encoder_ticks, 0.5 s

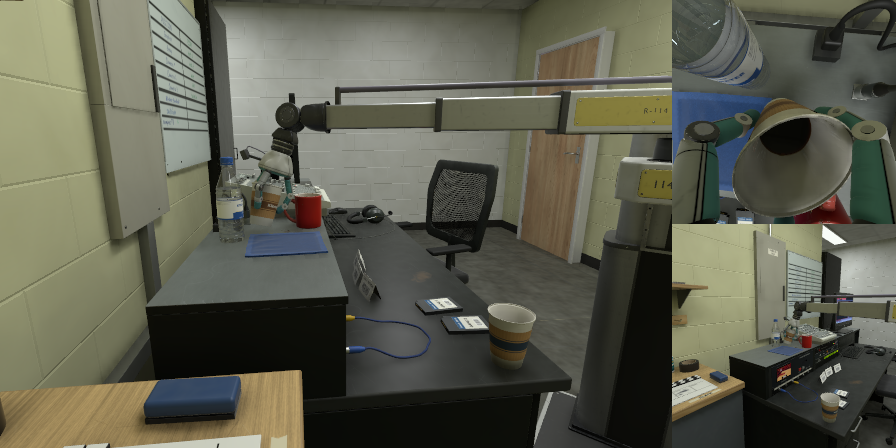R joints 63 252 256 11 -73 94, 551 -888 82, 30 -17 -94, -90 -38 -21, 66, tips 0 -39 147, 39 23 146, -34 20 147. Torso joints 773. Camera 1225 -90 270, -76 -61 -23, -63 78 -1
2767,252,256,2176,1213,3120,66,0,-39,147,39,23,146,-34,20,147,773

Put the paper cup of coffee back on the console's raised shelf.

2752,271,276,2062,1179,2915,52,0,-30,145,32,19,145,-24,13,145,773
